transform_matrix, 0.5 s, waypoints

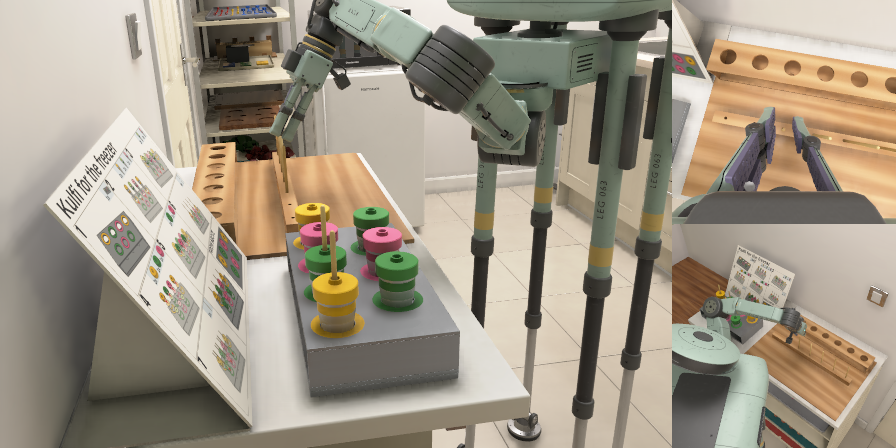R 548 -291 1029, 46 -19 -87, -38 -92 -1, 22. Base. Camera 1230 656 1296, -60 -71 -37, -75 66 -4
matrix: 0.798 -0.384 0.464 0.548 -0.336 -0.923 -0.187 -0.291 0.500 -0.007 -0.866 1.029; gripper: 0.022
base: 0.000 0.000 0.000

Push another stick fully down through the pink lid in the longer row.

matrix: 0.800 -0.389 0.456 0.548 -0.337 -0.921 -0.193 -0.290 0.495 0.001 -0.869 0.968
